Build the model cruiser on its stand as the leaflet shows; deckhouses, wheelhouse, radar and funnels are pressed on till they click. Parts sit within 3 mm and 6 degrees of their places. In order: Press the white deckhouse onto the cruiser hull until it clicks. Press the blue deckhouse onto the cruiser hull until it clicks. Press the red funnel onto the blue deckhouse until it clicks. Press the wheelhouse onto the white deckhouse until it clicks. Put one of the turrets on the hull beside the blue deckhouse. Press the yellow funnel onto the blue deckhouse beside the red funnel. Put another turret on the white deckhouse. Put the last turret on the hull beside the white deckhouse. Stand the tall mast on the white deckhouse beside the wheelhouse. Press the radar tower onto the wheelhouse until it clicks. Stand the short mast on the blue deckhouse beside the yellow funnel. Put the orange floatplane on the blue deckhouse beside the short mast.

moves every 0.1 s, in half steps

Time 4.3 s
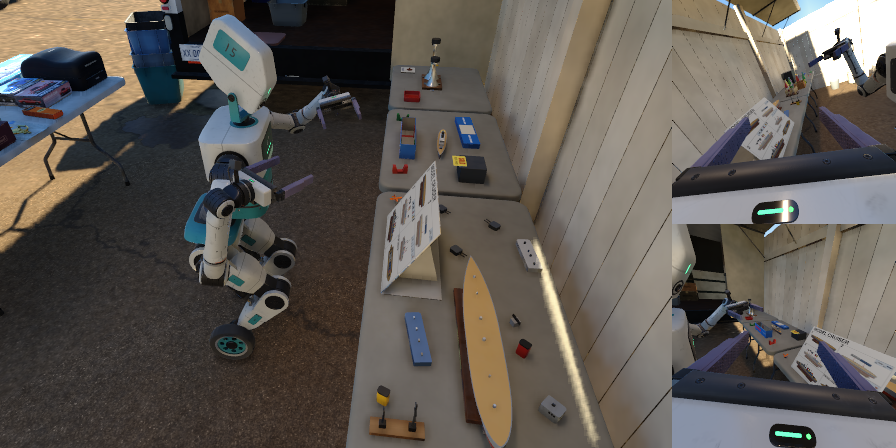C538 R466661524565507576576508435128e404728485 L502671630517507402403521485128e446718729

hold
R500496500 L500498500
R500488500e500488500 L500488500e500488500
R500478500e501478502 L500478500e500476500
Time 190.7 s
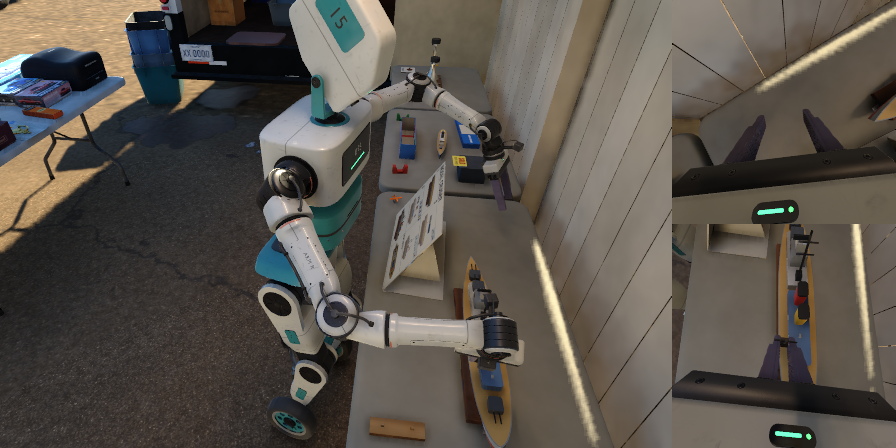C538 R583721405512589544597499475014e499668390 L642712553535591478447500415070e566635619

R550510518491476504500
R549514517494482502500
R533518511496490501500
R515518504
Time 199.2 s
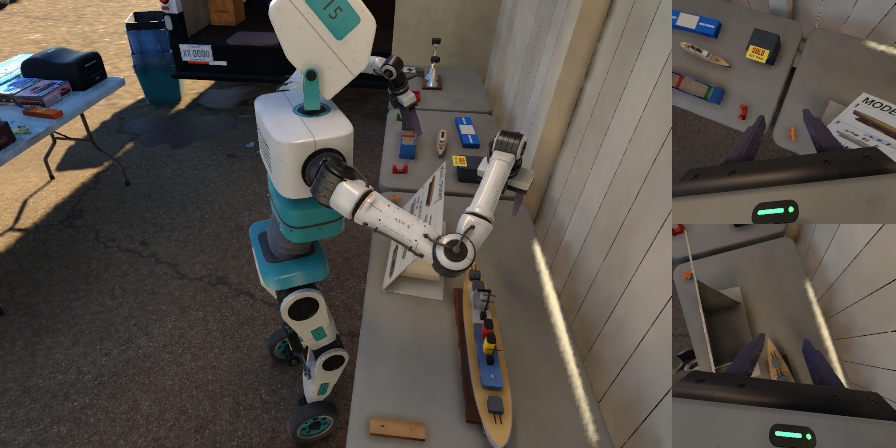C538 R614678503523591535583500445070e562656426 L566677627539591516536500407070e472621649

B499499572
R500500500 B499500568
B499500560
B499500551
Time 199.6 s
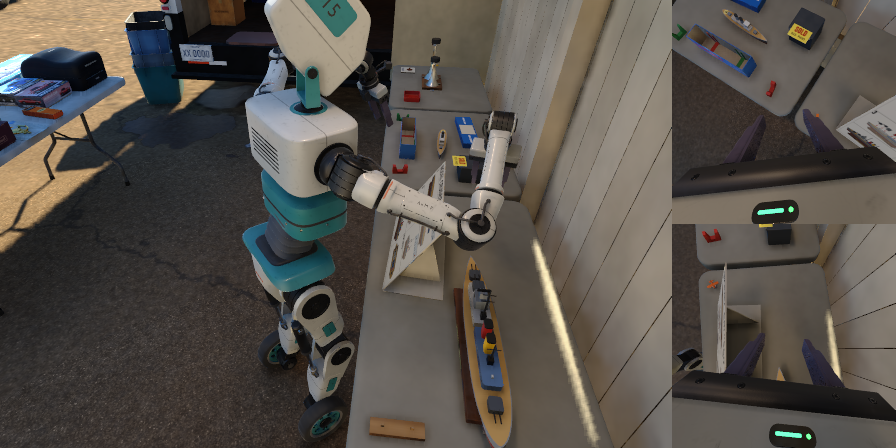C538 R613678531516591539592500461070e578656448 L543677644535591522553500415070e444621648

B499500540
R501500496 L503500499 B499500527
L503500499 B500500513
R502500496 L503500497
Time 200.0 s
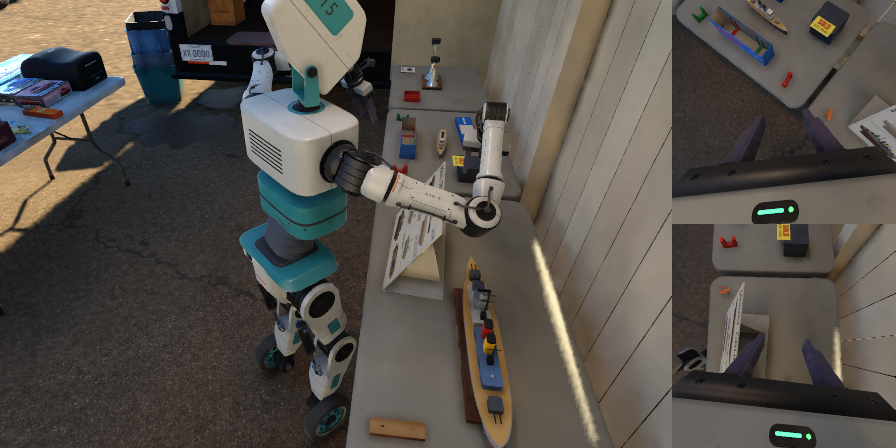C538 R609678547512591540596500471070e583656458 L528677652533591526562500422070e432621645

hold
hold
hold
hold
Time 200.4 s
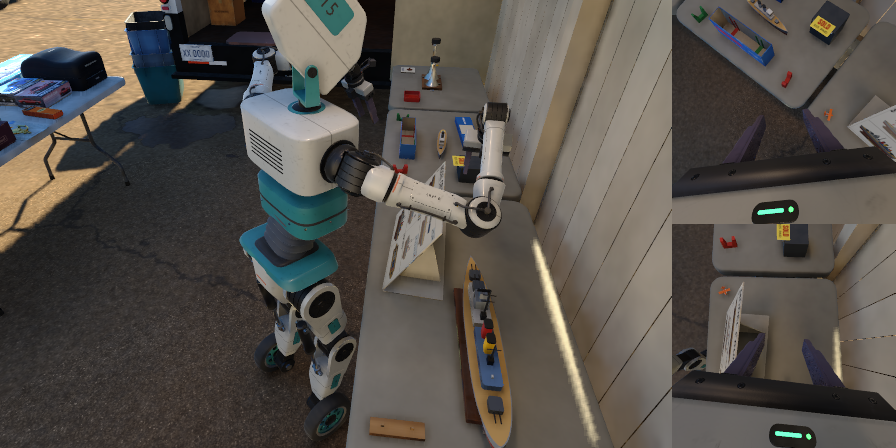C538 R610678546512591541596500471070e583656458 L528677651532591526562500422070e432621645

E489498
E465495
E432490
E400486
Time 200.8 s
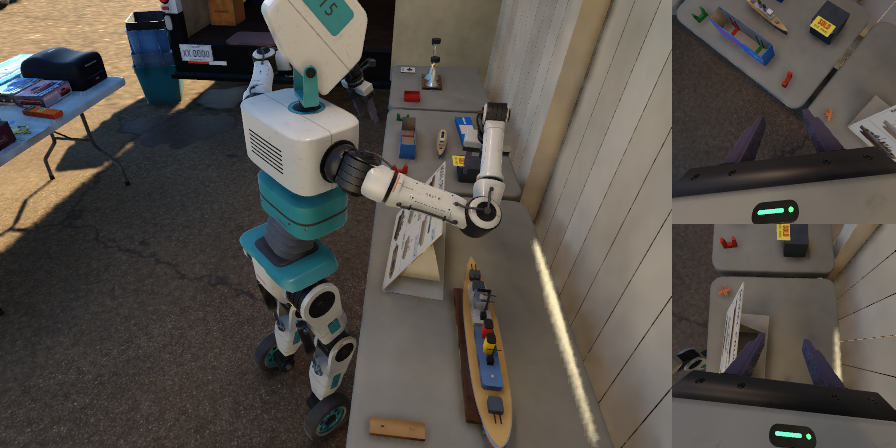C538 R610678546512591541596500471070e583656458 L528677651532591526562500422070e432621645

E377483
E365482
E368482
E385484
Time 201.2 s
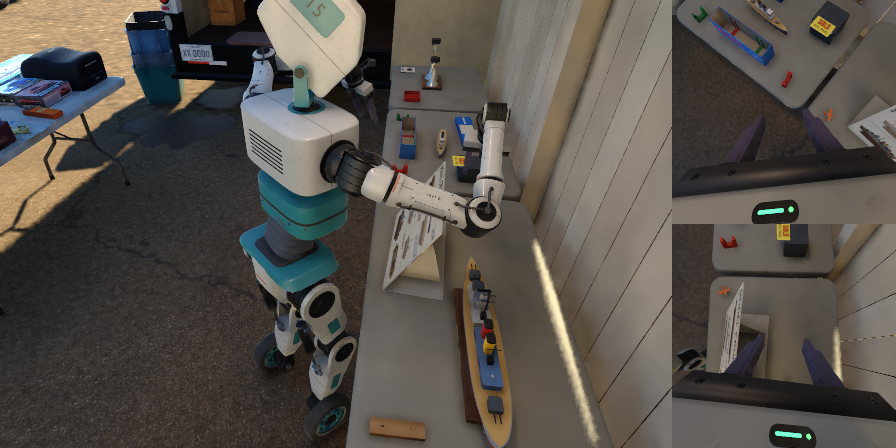C538 R610678546512591541596500471070e583656458 L528677651532591526562500422070e432621645

E414488
E450493
hold
hold
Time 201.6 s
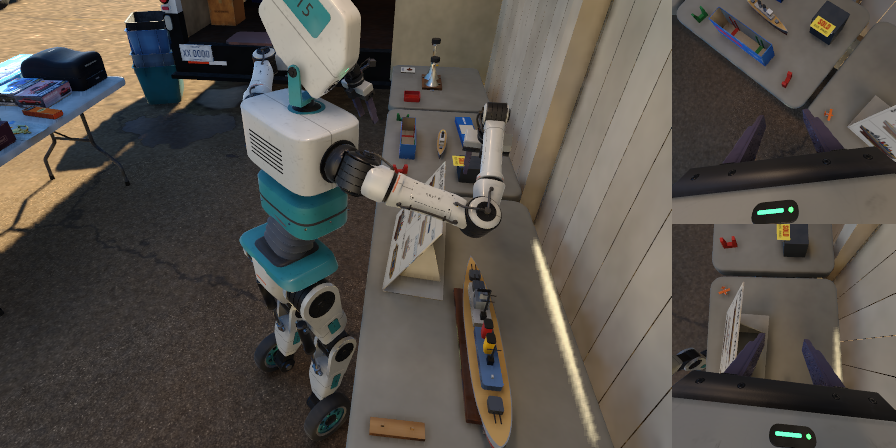C538 R610678546512591541596500471070e583656458 L528677651532591526562500422070e432621645

hold
hold
hold
hold
R492492510
